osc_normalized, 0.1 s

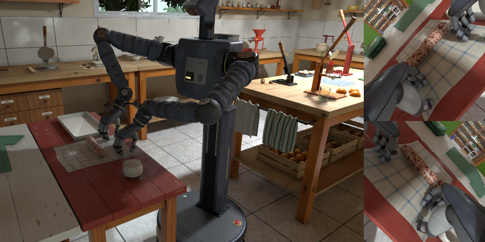R 393 -288 15, 1 0 -100, 100 -3 1, 31, tips 14 24 124, 21 69 125, 4 70 125, -12 69 122, -28 70 110. L 443 -122 14, 1 -1 -100, -85 53 -1, 29, tips 14 -25 124, 21 -68 125, 4 -70 125, -13 -68 122, -28 -70 109. Base. Camera 1181 794 588, -73 -59 -35, -64 77 2

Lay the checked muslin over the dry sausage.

[0.012, 0.000, -0.001, 0.000, 0.000, 0.000, 0.92, 0.000, 0.000, 0.000, 0.000, -0.009, -0.001, 0.000, 0.000, 0.000, 0.000, 0.000, 0.000, -0.001, -0.012, 0.000, 0.003, -0.008, -0.001, 0.000, 0.000, 0.000, 0.93, 0.002, -0.006, -0.001, 0.000, 0.000, 0.000, 0.000, 0.000, 0.000, 0.000, 0.012, 0.000, 0.000, 0.012, 0.000, 0.000, 0.000, 0.000]
